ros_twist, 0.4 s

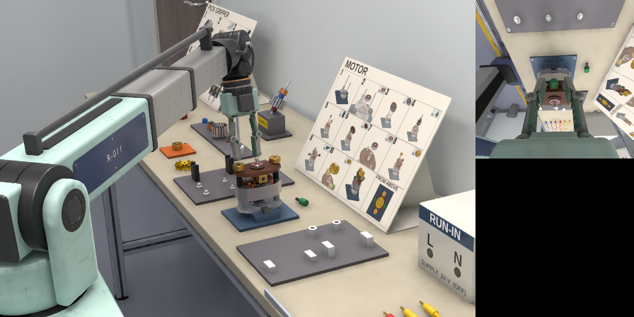R 592 513 123, 0 -22 -98, 100 -1 1, 34. Base. Camera -27 -997 729, 34 87 -36, 92 -39 -6

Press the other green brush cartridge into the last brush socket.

twist: {linear: {x: 0.145, y: -0.101, z: 0.038}, angular: {x: 0.42, y: 0.04, z: 0.20}}
gripper: {position: 0.034}
cmd_vel: {linear: {x: 0.000, y: 0.000}, angular: {z: 0.000}}
